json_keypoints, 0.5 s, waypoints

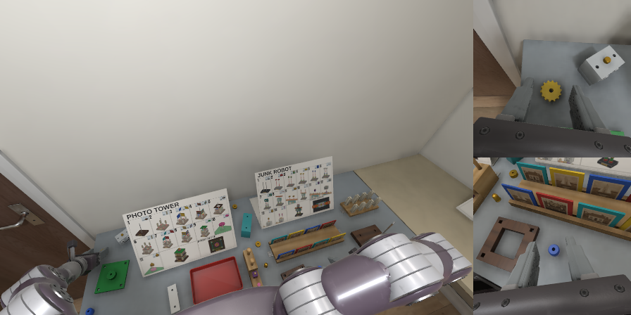R 191 -468 870, 61 36 -70, 49 -87 -1, 40. L 550 455 822, 69 -13 -72, -18 -98 0, 54. Base. Head -17 43. Camera 20 -25 1743, 70 -21 -68, -29 -96 0
{"right": {"points": [117.1, -510.6, 954.2, 175.8, -441.7, 869.8, 205.7, -494.2, 869.4]}, "left": {"points": [468.0, 470.4, 908.2, 543.7, 418.6, 822.5, 557.1, 490.9, 822.1]}, "base": [0.0, 0.0, 0.000], "head": [-0.299, 0.753]}

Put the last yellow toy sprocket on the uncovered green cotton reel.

{"right": {"points": [117.0, -510.6, 954.1, 175.8, -441.6, 869.8, 205.7, -494.2, 869.4]}, "left": {"points": [482.2, 469.4, 886.4, 558.1, 417.9, 800.7, 571.4, 490.2, 800.5]}, "head": [-0.298, 0.753]}
